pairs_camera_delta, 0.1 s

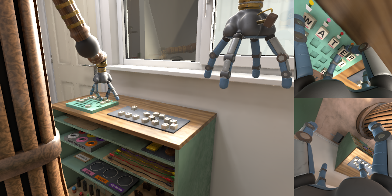R 275 -60 582, 1 96 26, -69 -18 70, 195, tips 0 -110 179, 109 0 179, 0 109 179, -109 0 179. L -305 -6 1424, 1 96 26, 59 -22 77, 28, tips 0 24 179, 136 0 166, 0 -24 179, -136 0 166. Base. Camera 419, -1 -96 -26

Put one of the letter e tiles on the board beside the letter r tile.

L: position x=+0 y=+7 z=+2 rotation rx=+0.1 ry=+0.0 rz=+0.0 grip=-15 thumb thumb_x=+0 thumb_y=-3 thumb_z=-1 index index_x=+0 index_y=+0 index_z=+0 middle middle_x=+0 middle_y=+4 middle_z=-2 ring ring_x=+0 ring_y=+0 ring_z=+0 | base forward=+0 left=+0 turn_left=+0.0
